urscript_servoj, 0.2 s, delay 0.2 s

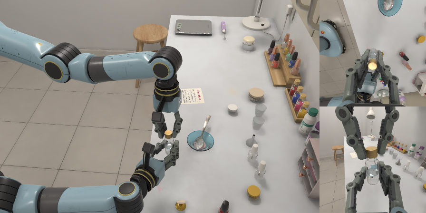R joints 43 -9 54 71 -63 94, 679 56 167, 38 91 -15, 92 -37 9, 26. L joints 77 -15 33 0 -104 92, 673 56 223, 4 -9 -100, 98 -21 6, 23. Torso joints 409. Camera 716 -516 856, -9 73 -68, 99 10 -2
servoj([0.7462, -0.1600, 0.9456, 1.2367, -1.0987, 1.6398]) # right
rq_move(191) # right
servoj([1.3421, -0.2657, 0.5710, 0.0039, -1.8077, 1.6065]) # left
rq_move(199) # left
set_torso([0.409])

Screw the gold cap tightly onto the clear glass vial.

servoj([0.7497, -0.1606, 0.9405, 1.2344, -1.0964, 1.6452]) # right
rq_move(255) # right
servoj([1.3494, -0.2659, 0.5565, 0.0081, -1.8069, 1.3229]) # left
rq_move(255) # left
